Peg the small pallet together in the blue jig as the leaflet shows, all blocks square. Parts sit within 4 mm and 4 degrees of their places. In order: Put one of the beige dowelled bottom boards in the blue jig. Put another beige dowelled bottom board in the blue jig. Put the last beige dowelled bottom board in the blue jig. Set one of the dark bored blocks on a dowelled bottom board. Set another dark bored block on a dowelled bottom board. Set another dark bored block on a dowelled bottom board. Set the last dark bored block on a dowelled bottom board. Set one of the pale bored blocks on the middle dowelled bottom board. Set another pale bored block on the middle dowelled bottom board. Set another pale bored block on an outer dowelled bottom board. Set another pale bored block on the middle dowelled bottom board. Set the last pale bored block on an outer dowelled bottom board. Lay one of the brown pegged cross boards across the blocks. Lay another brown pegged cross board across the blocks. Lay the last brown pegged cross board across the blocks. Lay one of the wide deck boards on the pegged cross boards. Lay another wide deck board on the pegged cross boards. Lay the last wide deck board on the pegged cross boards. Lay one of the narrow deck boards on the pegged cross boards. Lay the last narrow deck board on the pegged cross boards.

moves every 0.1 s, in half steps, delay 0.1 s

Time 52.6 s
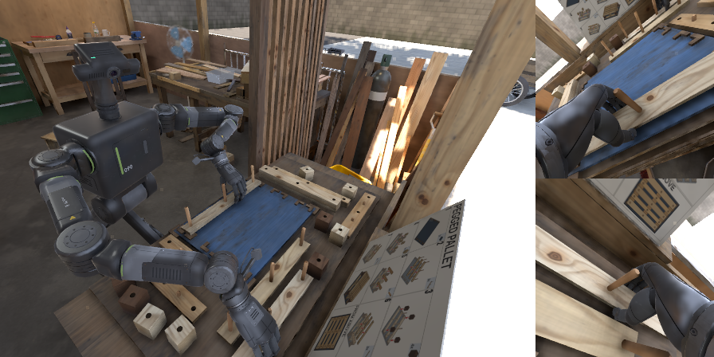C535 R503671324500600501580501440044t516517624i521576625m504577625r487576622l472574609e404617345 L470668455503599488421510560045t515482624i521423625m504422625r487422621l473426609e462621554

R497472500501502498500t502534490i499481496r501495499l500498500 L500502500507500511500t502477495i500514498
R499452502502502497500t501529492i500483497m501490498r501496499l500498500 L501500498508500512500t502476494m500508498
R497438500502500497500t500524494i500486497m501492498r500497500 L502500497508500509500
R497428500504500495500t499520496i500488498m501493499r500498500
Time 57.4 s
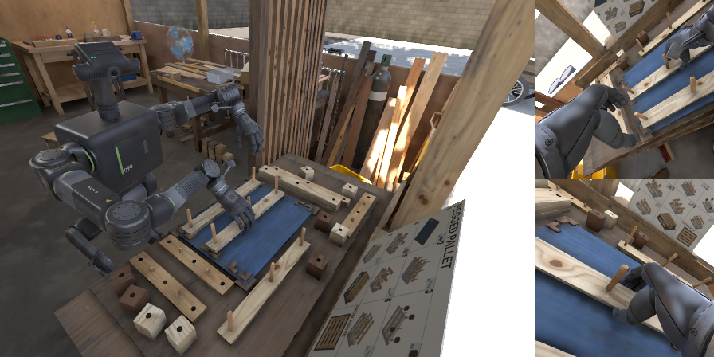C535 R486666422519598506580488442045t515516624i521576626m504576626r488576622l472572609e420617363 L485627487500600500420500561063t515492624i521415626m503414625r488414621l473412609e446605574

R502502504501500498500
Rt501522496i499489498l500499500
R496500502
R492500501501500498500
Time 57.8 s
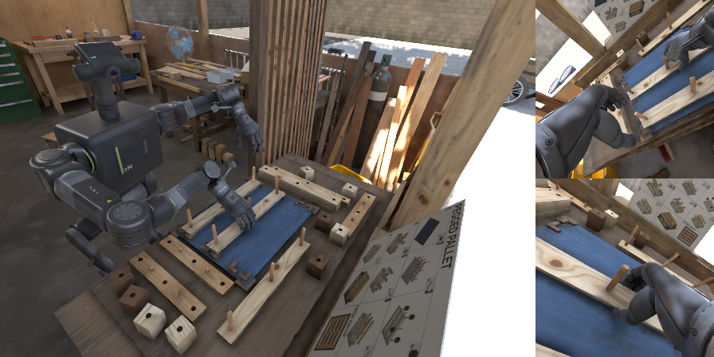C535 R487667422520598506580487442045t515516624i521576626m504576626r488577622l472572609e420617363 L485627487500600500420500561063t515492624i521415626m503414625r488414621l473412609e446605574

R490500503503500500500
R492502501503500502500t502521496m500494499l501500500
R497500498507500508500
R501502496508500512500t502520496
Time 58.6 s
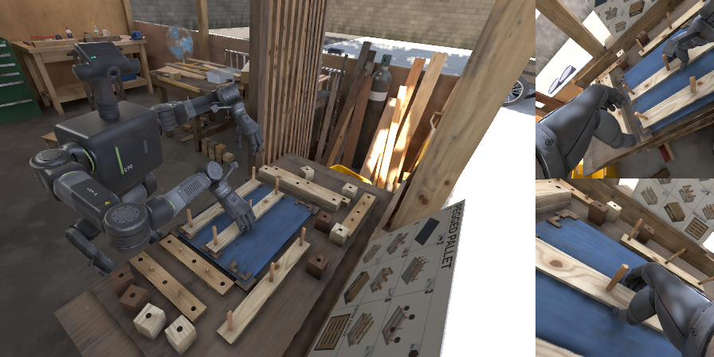C535 R486668422513598512581497441045t515517624i521576625m504576626r488577622l473572609e419618362 L484627487500600500420500561063t515492624i521415626m503414625r488414621l473412609e445605574

hold
hold
R498498499t502522495i500489498
Rt501511498i500494499m500497499r500499500 L502498497500498500500t500497500i500501500m501501500r500501500l500501500
Rt500500501i499500500m500499500r500500501 L515500494500494500500t500492500i500503500m501502500
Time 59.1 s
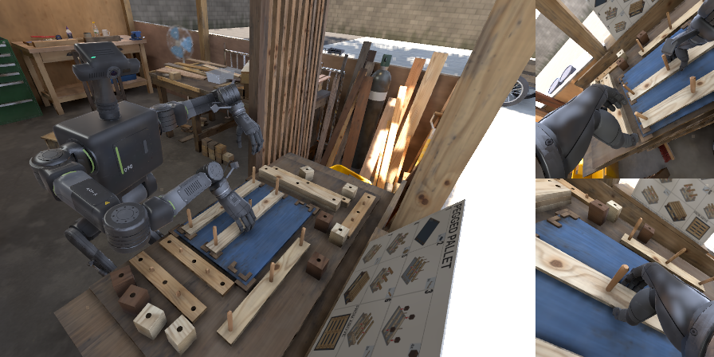C535 R486668422512598513581498441045t515516624i521576625m504577625r488577622l472572609e419618362 L485627487500600500420500560062t515492624i521415626m504414625r488414621l473413609e446605573

R498490499t500499500i500501500m500501500r500501500l500501500 L537502486500486500500t500498500i500501500m500501500e522492482
R497478500t500499500i500502500m500502500r500502500l500502500 L560504476500478500500t500502500
R497456500t500499500i500502500m500502500r500503499l500503500 L582506468500470500500
R498434499t500498500i500503500m500503500r500503500l500504500 L598508463501464498500
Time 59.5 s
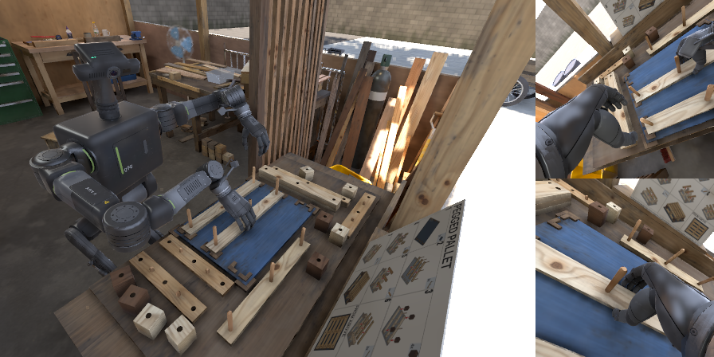C535 R486666422512598513581498441049t515514625i521578626m504578626r488578622l472573609e419617362 L493628484500600500415500552059t515490624i521416626m504416625r488415621l473413609e449604570

R498410499t500495500i500505500m500505500r500505500l500511500 L608510460501460498500
R498390499t500494500i500506500m500506500r500506500l500513500 L615510458501458498500
R496386499t500496500 L613510457501456498500e557494415
R496392499 L616510457500456497500e555490405
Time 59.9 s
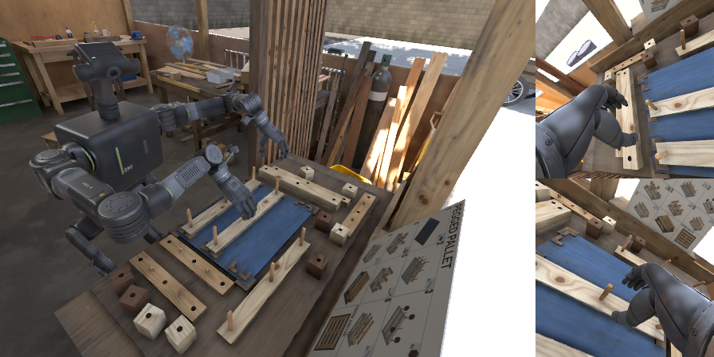C535 R487646422513598513581497441061t515509625i521585626m503585626r488585622l472588609e420606362 L516631476499600500403499525060t515491624i521416626m504416625r488415621l473413609e464604552

R496414499 L609508459500460497500
R498438499 L598508463500464497500
R498464499 L576506471501472498500
L555502479501478498500
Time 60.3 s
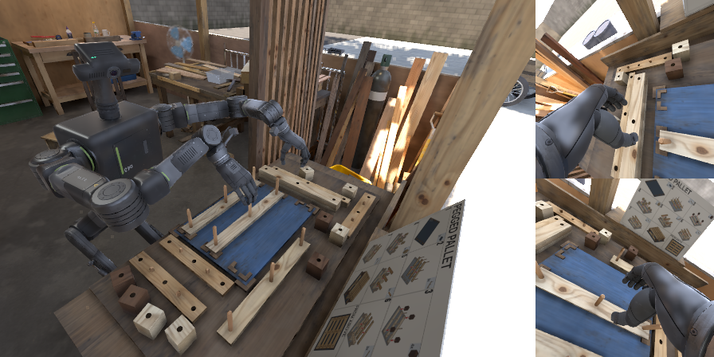C535 R486634422512598513581498441062t515508625i521585626m503585626r488586622l472588609e420600363 L534633469499600500400499504060t515491624i521416626m504416625r488415621l473413609e470603539

L530500488
L512498494500494497500
hold
R497498500
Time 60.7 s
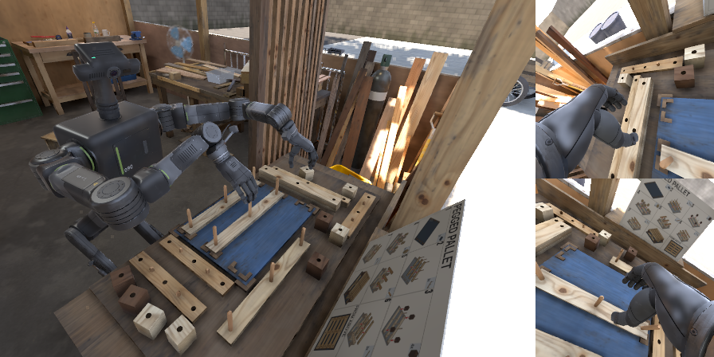C535 R486633422512598513581498441062t515508625i521585626m503585626r488586622l472588609e420599363 L540633467500600500400500496060t515491624i521416626m504416625r488415621l473413609e473602531

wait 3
R497498498 L496496499
L494496498
R497498498
R497498498 L497496498
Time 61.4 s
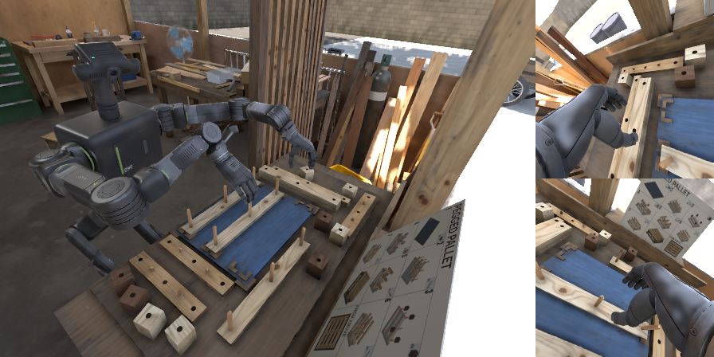C535 R486633422512598513581498441062t515508625i521585626m503585626r488586622l472588609e420599363 L540633467500600500400500496060t515491624i521416626m504416625r488415621l473413609e473603531

hold
hold
B500500499
B500501494
B500504483
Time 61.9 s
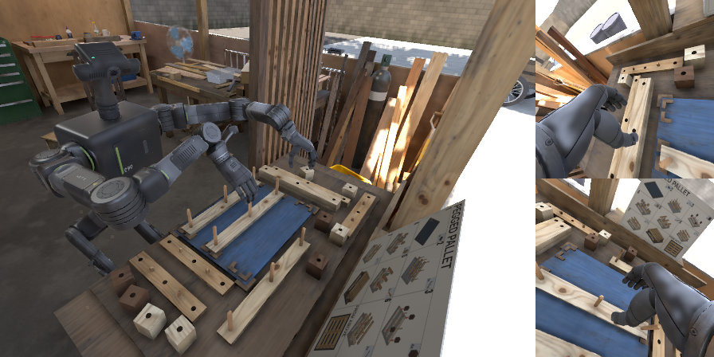C535 R486633422512598513581498441062t515508625i521585626m503585626r488586622l472588609e420599363 L540633467500600500400500496060t515491624i521416626m504416625r488415621l473413609e473602531

B499506469
B499509456
B499511446
B500513437
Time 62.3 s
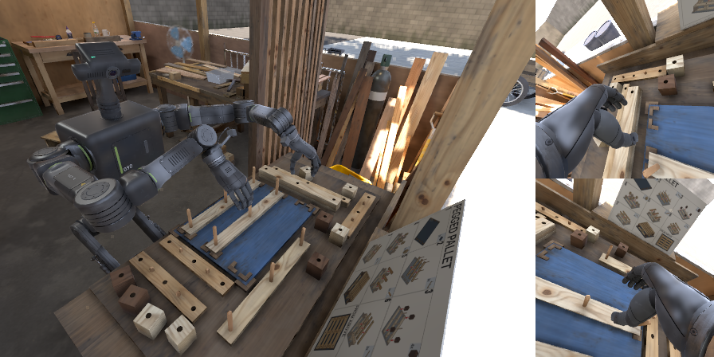C535 R483633413514598512575498433062t515508625i521585626m503585626r488586622l472588609e412599361 L540633452500600500400500506060t515491624i521416626m504416625r488415621l473413609e479603525

B500514429
B500515423
B499516419
B499516418
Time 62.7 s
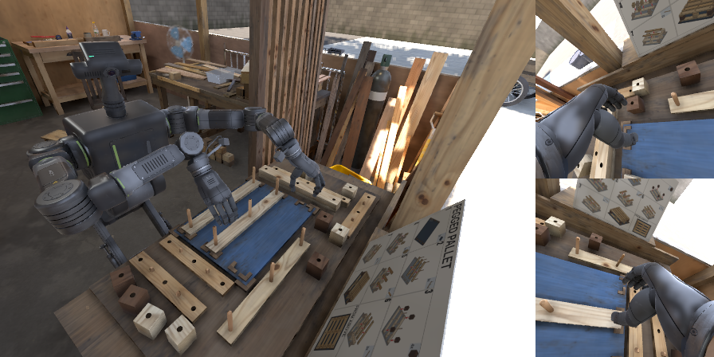C535 R471633393516598508557498418062t515508625i521585626m503585626r488586622l472588609e388599359 L536633418500600500404500529060t515491624i521416626m504416625r488415621l473413609e494603500

B500515421
B500515424
B500514430
B499512438
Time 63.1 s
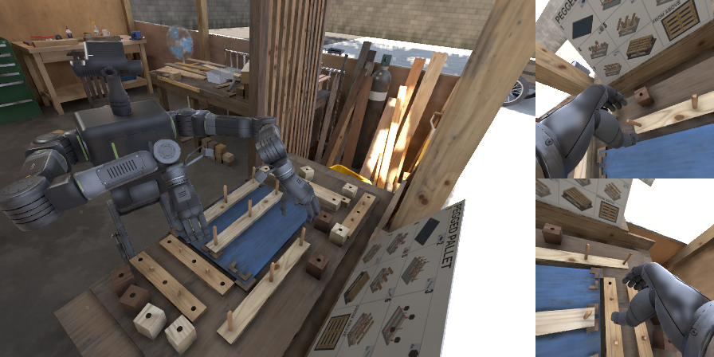C535 R456633377517598505538498407062t515508625i521585626m503585626r488586622l472588609e368599362 L525633387500600500413500549060t515491624i521416626m504416625r488415621l473413609e502602477

B499510447
B499508458
B500506469
B500504483
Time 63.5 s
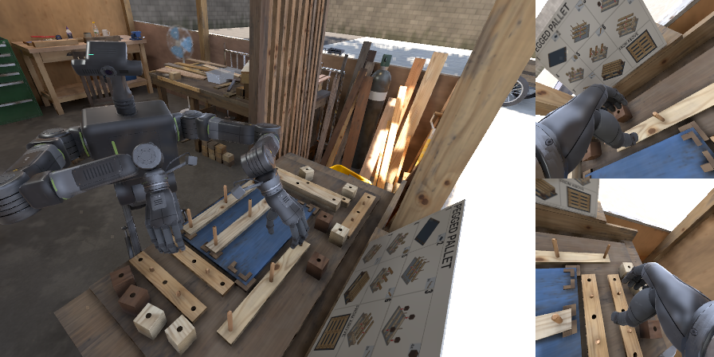C535 R446633370518598502526498404062t515508625i521585626m503585626r488586622l472588609e358599365 L516633372500600500420500559060t515491624i521416626m504416625r488415621l473413609e504602465

hold
hold
hold
hold
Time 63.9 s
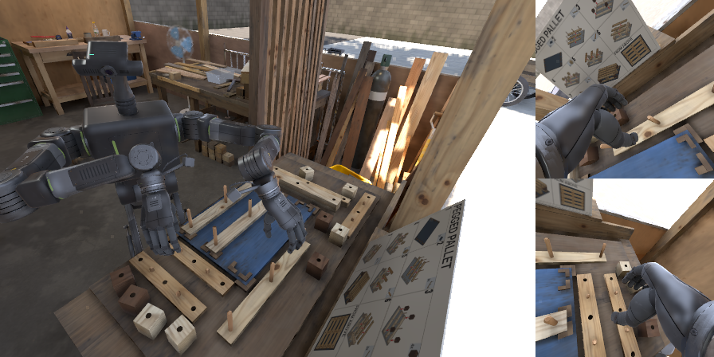C535 R444633369518598502524498403062t515508625i521585626m503585626r488586622l472588609e355599366 L514633369500600500421500561060t515491624i521416626m504416625r488415621l473413609e504602462

hold
hold
L499516502
L499540504
L499570504
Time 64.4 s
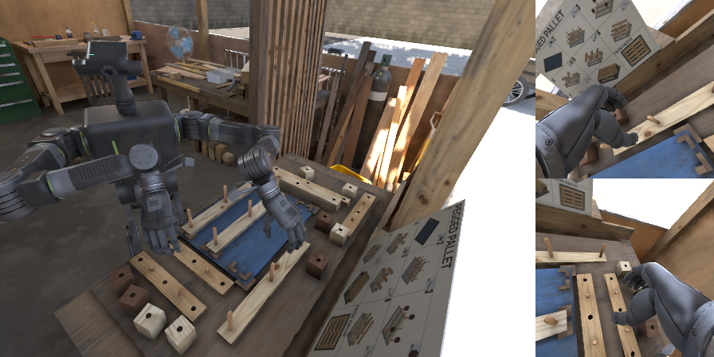C535 R444633369518598502524498403062t515508625i521585626m503585626r488586622l472588609e355599366 L514634369500600500421500561060t515491624i521416626m504416625r488415621l473413609e504603462

L501590506500498500500
L501602506
L502602507e503542510
L501586506e501534506
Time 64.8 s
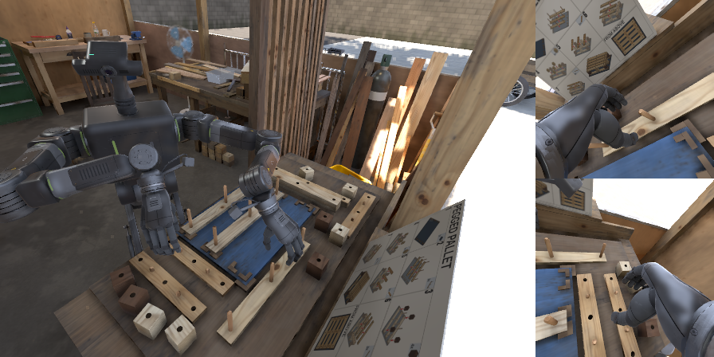C535 R444633369518598502524498403062t515508625i521585626m503585626r488586622l472588609e355599366 L515653370500600500420500560060t515491624i521416626m504416625r488415621l473413609e505613464

L500562503e500522503
L497534500
hold
L497496500
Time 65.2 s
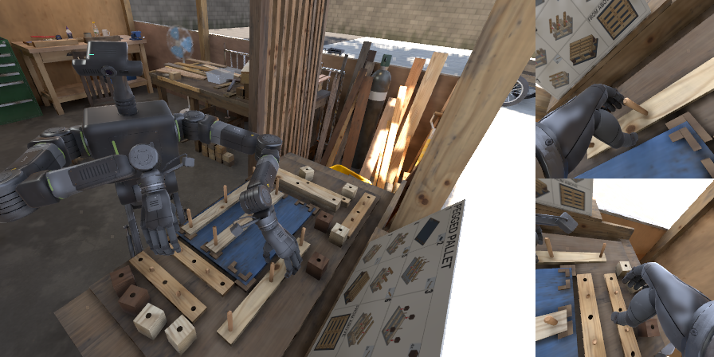C535 R444633369518598502524498403062t515508625i521585626m503585626r488586622l472588609e355599366 L515664371500600500420500560060t515491624i521416626m504416625r488415621l473413609e505616465

hold
hold
hold
L499506502500498500500
L499516502
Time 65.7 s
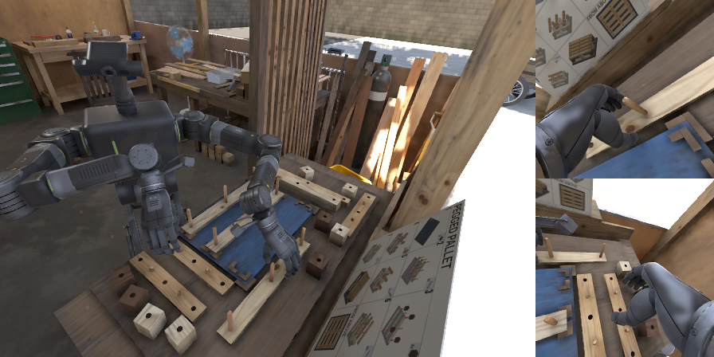C535 R444633369518598502524498403062t515508625i521585626m503585626r488586622l472588609e355599366 L515664371500600500420500560060t515491624i521416626m504416625r488415621l473413609e505615465

L497530500
L497532500
L497528500
L499516502t500497500i500502500m500503500r500503500l500502500
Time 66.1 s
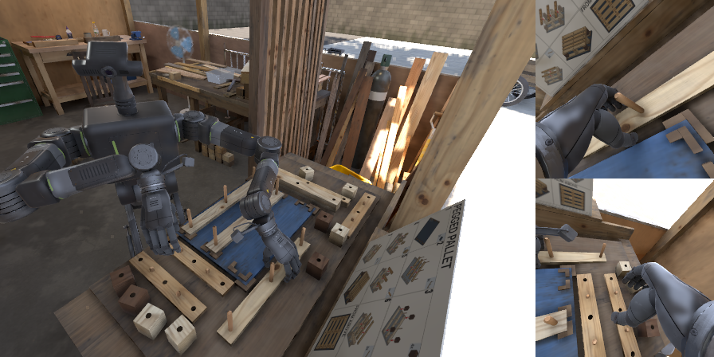C535 R444633369518598502524498403062t515508625i521585626m503585626r488586622l472588609e355599366 L515669371500600500420500560060t515491624i521416626m504416625r488415621l473413609e505618465

Lt500492500i500508500m500508500r500509500l500508500
L498500503t500499500i501500500m500501500r500505500l500505500
Lt501489499i500505499m500502500r500505500l500505500
L497498500t502475495i500512498m500506499r500504500l500503500
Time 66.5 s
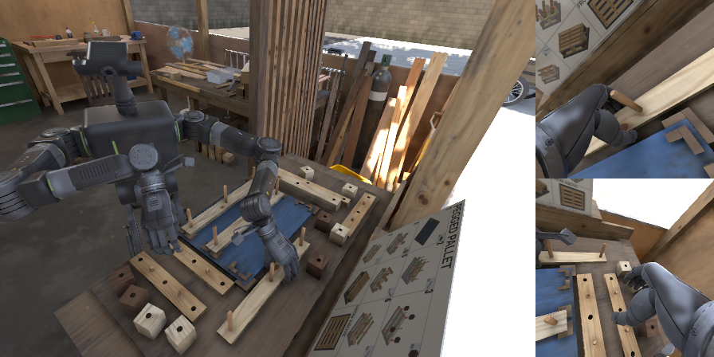C535 R444633369518598502524498403062t515508625i521585626m503585626r488586622l472588609e355599366 L516671371500600500420500560052t515486624i521419626m504420625r488421621l473420609e505619465

L497496500t503462489i499521496m500511498l500503500
Lt503462487i499521496m500511498r500506499
L497494500t503462486i499523495m501513497r500507499l500502500
L497490500t503464488i500522496l500503500
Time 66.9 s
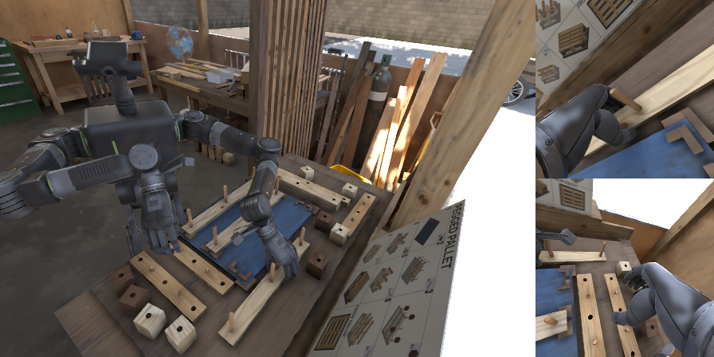C535 R444633369518598502524498403062t515508625i521585626m503585626r488586622l472588609e355599366 L516671371500600500420500560044t516480624i520422625m504421625r487422622l473423609e505619465

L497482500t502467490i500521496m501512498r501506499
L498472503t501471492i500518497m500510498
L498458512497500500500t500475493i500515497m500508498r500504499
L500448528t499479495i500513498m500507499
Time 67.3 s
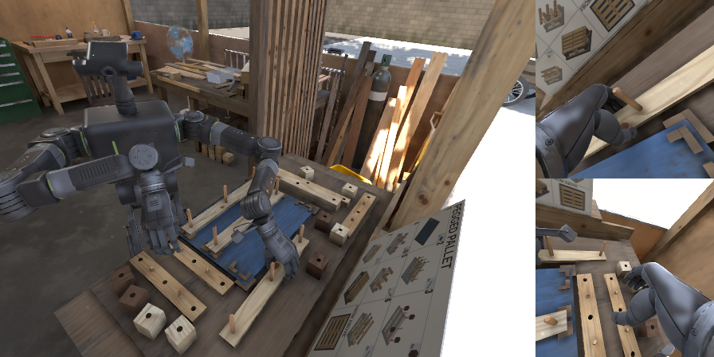C535 R444633369518598502524498403062t515508625i521585626m503585626r488586622l472588609e355599366 L516668371500600500420500560044t517481624i521422625m504422625r488423621l472426609e505618465

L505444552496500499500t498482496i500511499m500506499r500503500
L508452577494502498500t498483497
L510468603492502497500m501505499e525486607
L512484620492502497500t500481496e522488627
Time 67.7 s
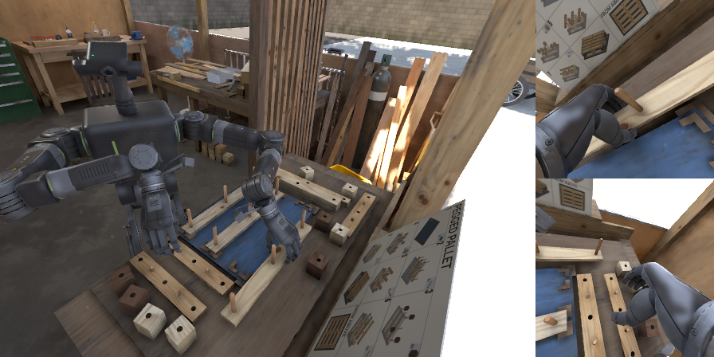C535 R444633369518598502524498403062t515508625i521585626m503585626r488586622l472588609e355599366 L517659381501600497420503560045t515483624i521423626m504422625r487422622l472426609e509615474

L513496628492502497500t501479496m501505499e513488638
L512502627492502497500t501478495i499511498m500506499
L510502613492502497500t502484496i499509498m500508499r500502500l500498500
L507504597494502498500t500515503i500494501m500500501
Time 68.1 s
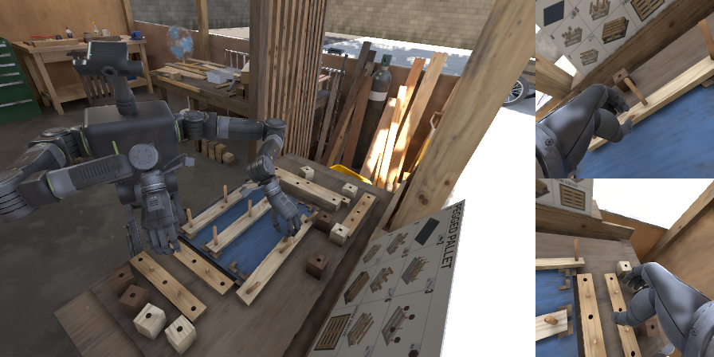C535 R444633369518598502524498403062t515508625i521585626m503585626r488586622l472588609e355599366 L520659404504600491421508561017t516463620i521433624m504428624r488425621l472426609e512613499

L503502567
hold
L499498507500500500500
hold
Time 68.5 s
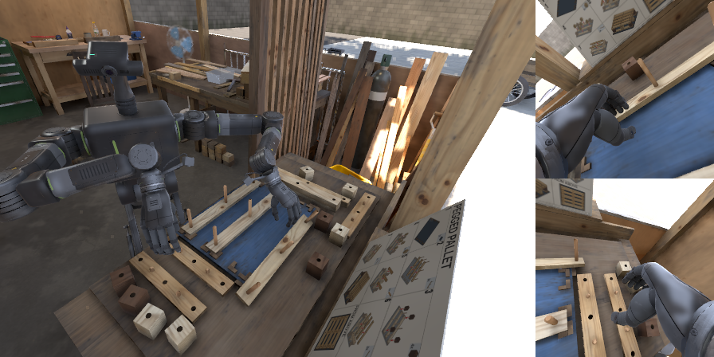C535 R444633369518598502524498403062t515508625i521585626m503585626r488586622l472588609e355599366 L521659416504599489422510561037t515479624i521427625m504427625r488426621l472424609e509612515

hold
hold
L501498493505500504500t500503500i500497500m500497500r500497500l500497500
L503500480508498509500t500509500i500492500m500491500r500492500l500492500
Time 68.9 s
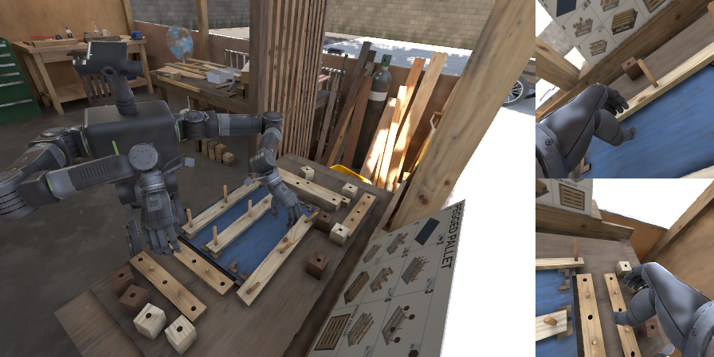C535 R444633369518598502524498403062t515508625i521585626m503585626r488586622l472588609e355599366 L521659415504599489421510561038t515480624i521426625m504427625r488426621l472424609e509612515

L508502461516498518500t500509500i500491500m500491500r500491500l500492500
L511502447521496525500i500494500
L513502439526496528500l500498500
L513504436526496528500
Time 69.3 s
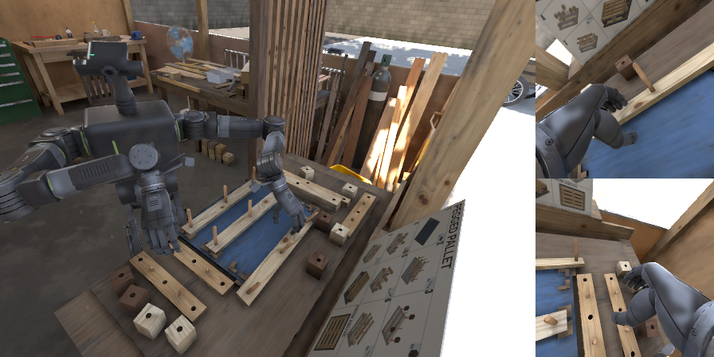C535 R444633369518598502524498403062t515508625i521585626m503585626r488586622l472588609e355599366 L523660408492600500420493560056t515489624i521417625m504418625r488417621l472415609e511613505

L513504439527498527500
L510504442526498526500
L509502453521498522500
L506502467514498514500
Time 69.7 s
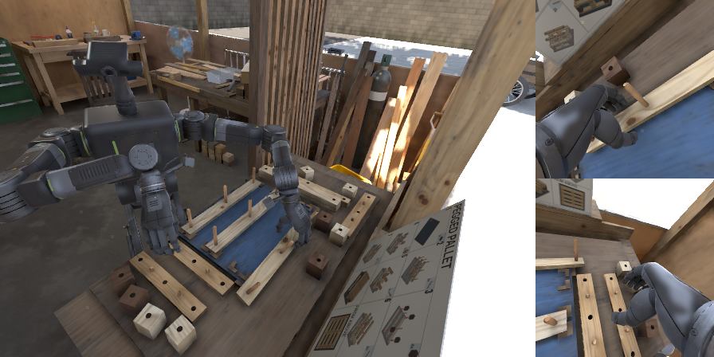C535 R444633369518598502524498403062t515508625i521585626m503585626r488586622l472588609e355599366 L525662397474595517423469555057t515489624i521417625m504417625r488416621l472415609e511613484

L502500484508498506500
hold
hold
hold
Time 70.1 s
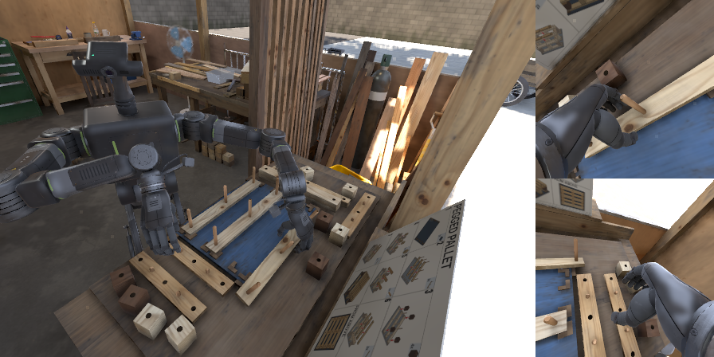C535 R444633369518598502524498403062t515508625i521585626m503585626r488586622l472588609e355599366 L525662394469593522424462553057t515489624i521417625m504417625r488416621l472415609e509613475

hold
L499506502
L496514502
L493526505
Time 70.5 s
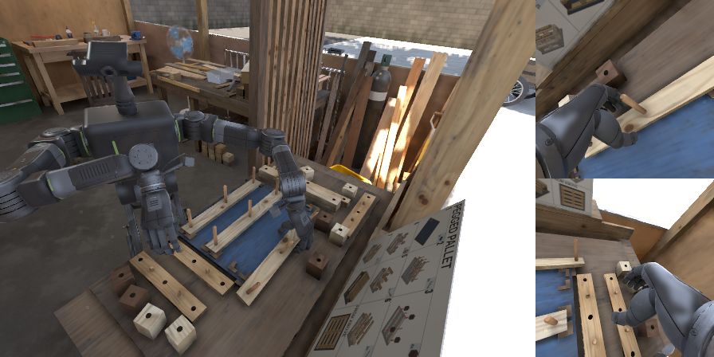C535 R444633369518598502524498403062t515508625i521585626m503585626r488586622l472588609e355599366 L525663394469593522424462553057t515489624i521417625m504417625r488416621l472415609e509613475

L491530508
L491526508e501504511
L491516505
L493506502
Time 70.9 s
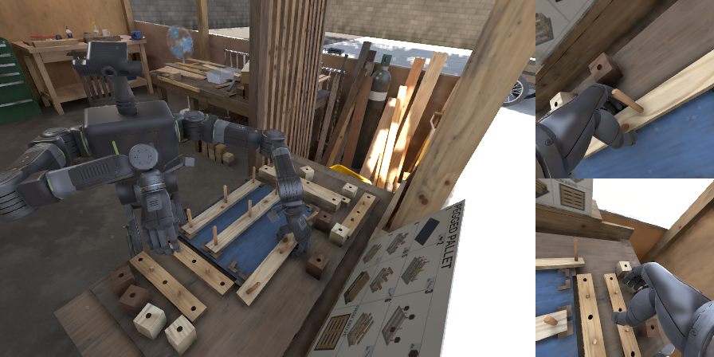C535 R444633369518598502524498403062t515508625i521585626m503585626r488586622l472588609e355599366 L524668395469593521424463553057t515489624i521417625m504417625r488416621l472415609e509615477

L496502502t500496500i500503500m500503500r500503500l500502500
Lt500494500i500505500m500505500r500505500l500507500
L496502502m500505500r500505500l500505500
L496500502t500496500i500505500m500505500r500505500l500503500
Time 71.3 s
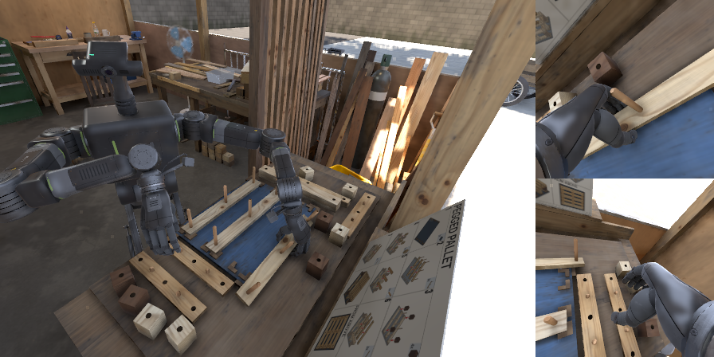C535 R444633369518598502524498403062t515508625i521585626m503585626r488586622l472588609e355599366 L524669395469593521424463553048t515485624i521421625m504421625r488421621l472420610e509615477

Lt500501500i500501500m499500500r500505500l500504500
Lt501486498i500506499m500504499r500505500
Lt502470493i500514498m500507498r500503500
Lt503459487i500520496m500511497r500505499
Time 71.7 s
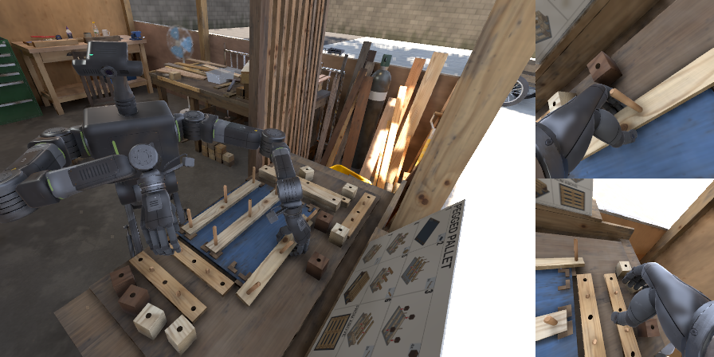C535 R444633369518598502524498403062t515508625i521585626m503585626r488586622l472588609e355599366 L524669395469593522424463553044t515483624i521423625m504423625r487423622l472424610e509615477

L497498500
Lt503462488i499521496m500513497l500503500
Lt503466490i499519496m501512497
Lt502470492i500517497m501510498r501505499
L497492500t502476495i500513498m500507499r501503500
L497480500t501480496i500511499
L496460502t501482497i500509499m500506499r500503500
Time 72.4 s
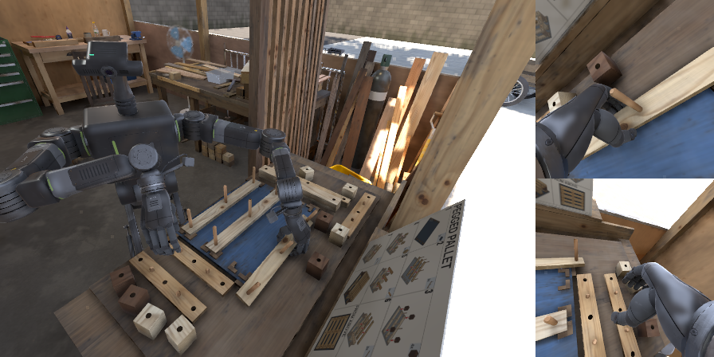C535 R444633369518598502524498403062t515508625i521585626m503585626r488586622l472588609e355599366 L524669395469593522424462553045t516483624i521423625m504423626r488423622l472427610e509615477

L498438503498500499500t500484497
L497426510495500496500
L495432519492500491500t500482497
L492448532486502486500t500480496i500511498m500507498
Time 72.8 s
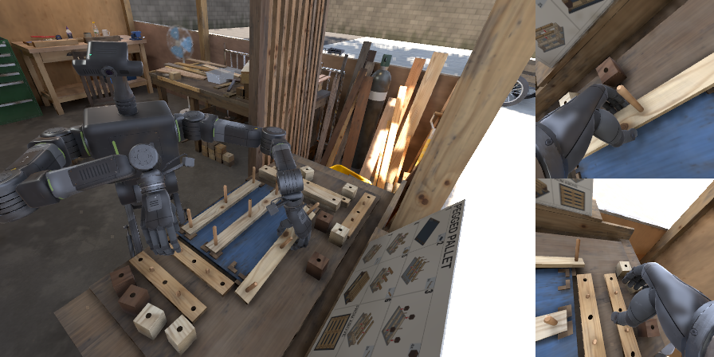C535 R444633369518598502524498403062t515508625i521585626m503585626r488586622l472588609e355599366 L524658396471593520423464553045t516483624i521423626m504423626r488423622l472427610e510611480

L491476544481502479500t500479496
L491496554476502476500i500512498r500503499
L488510560474502472500t500478496
L487514561474504472500
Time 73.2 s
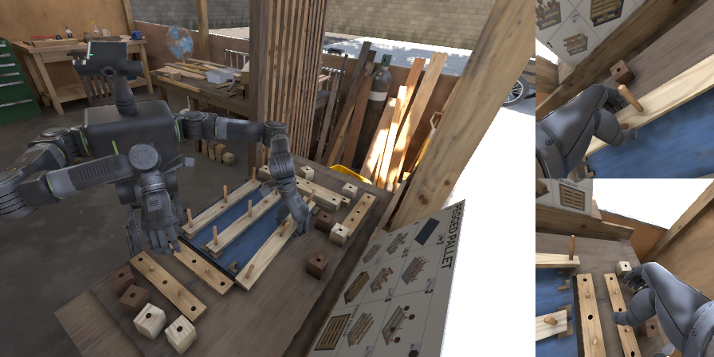C535 R444633369518598502524498403062t515508625i521585626m503585626r488586622l472588609e355599366 L523654403482598510421479557045t516483624i521423626m504424625r488424622l472427610e512611491

L486518560474504472500
L488520554476504476500
L488522544482504481500
L491520531487502487500
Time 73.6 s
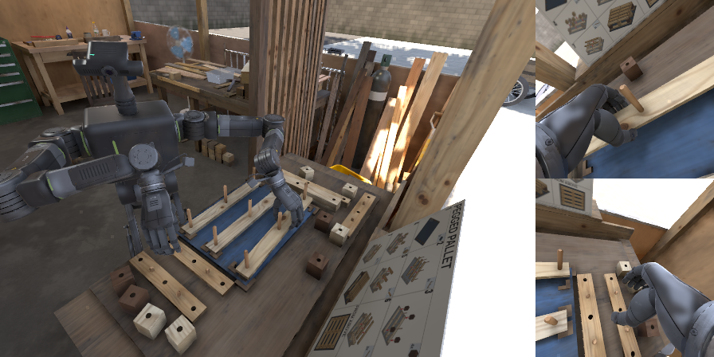C535 R444633369518598502524498403062t515508625i521585626m503585626r488586622l472588609e355599366 L522658413500600493420504560045t516483625i521423626m504424625r488424621l472427610e510612511

L494516518493502492500
L495508509495500496500
L498502503t499479496i499511498r500502500
hold
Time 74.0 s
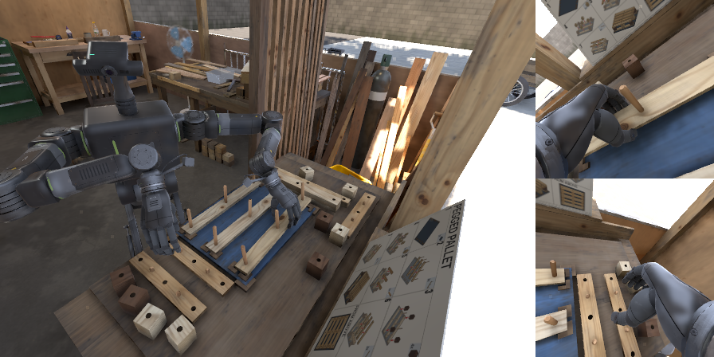C535 R444633369518598502524498403062t515508625i521585626m503585626r488586622l472588609e355599366 L522662417507599487422513561045t516483625i521423626m504424625r488424621l472427610e509612517

hold
hold
L496502502500502500500
L498506503
L498510503
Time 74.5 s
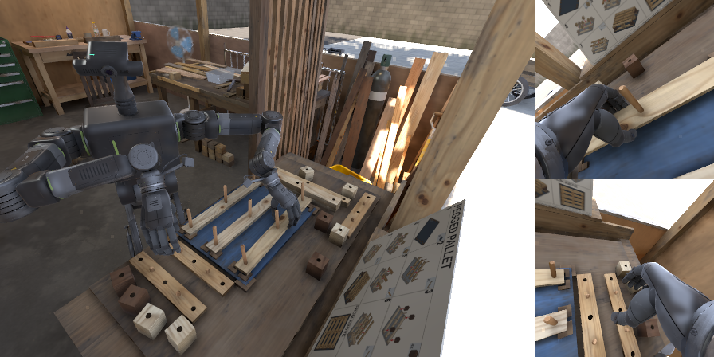C535 R444633369518598502524498403062t515508625i521585626m503585626r488586622l472588609e355599366 L522662417507599487422514561045t515483625i520423625m504423625r487423622l472427610e509612518

L499510502500502500500
L499512502
L499512502
L496506499
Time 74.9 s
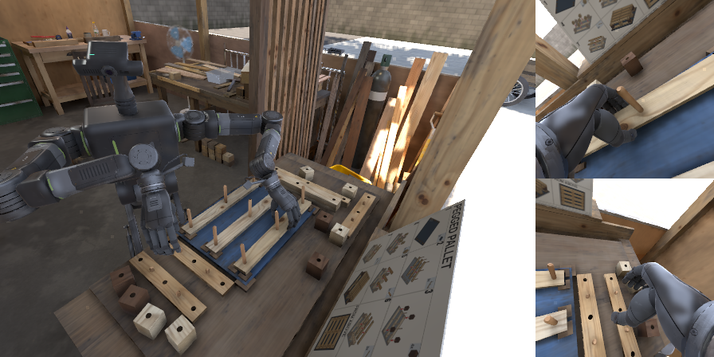C535 R444633369518598502524498403062t515508625i521585626m503585626r488586622l472588609e355599366 L522666418507599487423513562045t515483625i520424625m504423625r487423622l472427610e508613518

L495502496498500499500
L494500495
L494500498t501478495m501506499
L493500502
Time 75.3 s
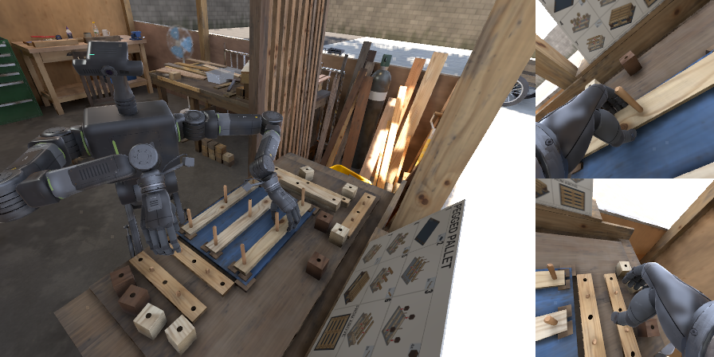C535 R444633369518598502524498403062t515508625i521585626m503585626r488586622l472588609e355599366 L522667417507599486423514562045t515483624i520423625m504423625r487423622l472427610e509613518

L493502505499500502500
L495502506t500477495i500513498m500507499
L496498505502500504500r500503499
L499500502505500507500
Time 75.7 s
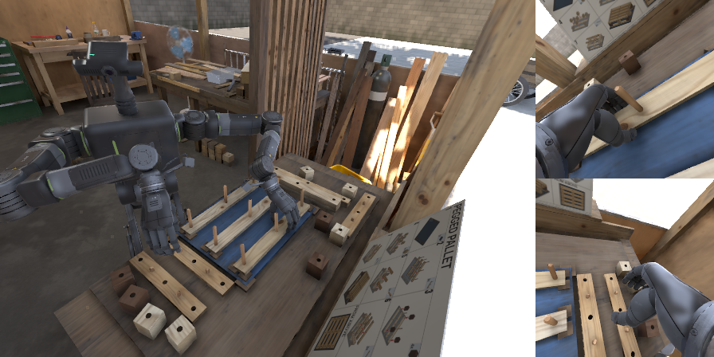C535 R444633369518598502524498403062t515508625i521585626m503585626r488586622l472588609e355599366 L521667418506599486423514562045t515483624i520423625m504423626r487423622l472427610e508613518

L500500500510500510500t500478495m501508498
L501500498510500510500
L501498498508500509500t500479495
L500498500503500505500
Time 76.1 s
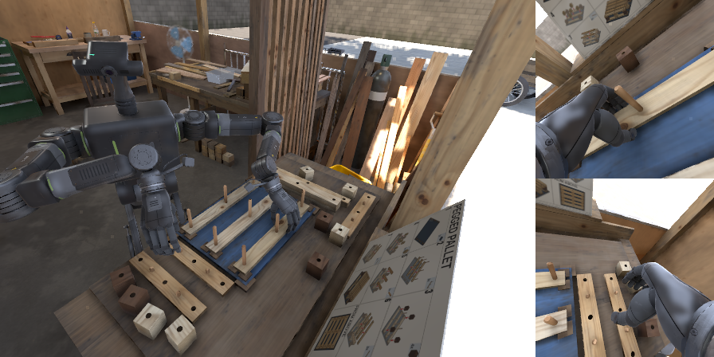C535 R444633369518598502524498403062t515508625i521585626m503585626r488586622l472588609e355599366 L521668417501600491422506562045t515482624i521423626m504423626r487423621l472427610e509613516

R497498500
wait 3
Lt500483497i500509498m500505499r500502500
L497494500t500494500i500503500m500502500r500501500
L497484500t500501500i500499500m500499500r500499500l500499500
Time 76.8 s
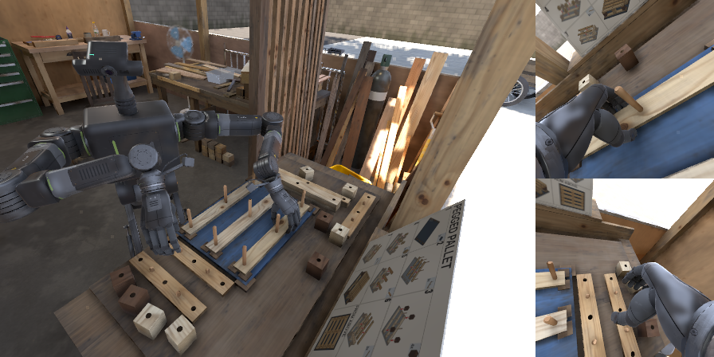C535 R444633369518598502524498403062t515508625i521585626m503585626r488586622l472588609e355599366 L521668417498600492422504562046t516483624i521423625m504423626r487423621l472427610e509613516

L498468499t500501500i500499500m500499500r500499500l500498500
L501442496t500501500i500498500m500498500r500498500l500497500
L502422491i500499500m500499500r500499500l500498500
L505404484t500506500i500494500m500494500r500493500l500491500e505480484
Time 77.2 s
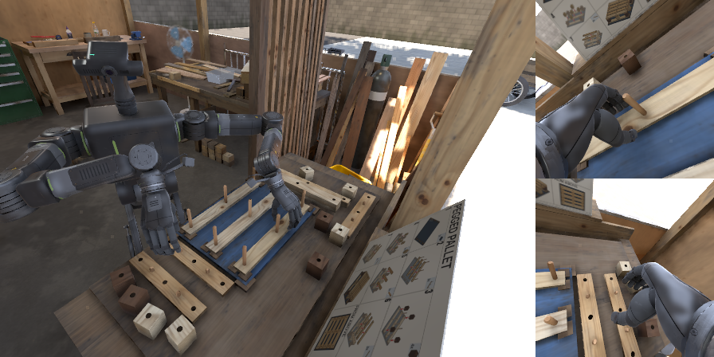C535 R444633369518598502524498403062t515508625i521585626m503585626r488586622l472588609e355599366 L522659417498600492422504562049t516485625i521421626m504421626r487421621l472424610e509612515

L510396475501500498500r500494500l501492500
L521404461503500500500
L528424446l500495499
L539456429506498499500
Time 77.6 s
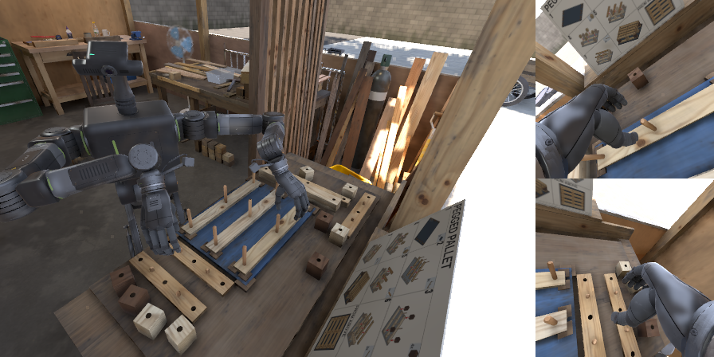C535 R444633369518598502524498403062t515508625i521585626m503585626r488586622l472588609e355599366 L525644411498600493422503562059t516490625i521416625m504416626r487415621l473416610e510609510

L546484416
L551512407505498497500t499500500e501500402
L554530403504498498500e495502397
L553542404505498497500
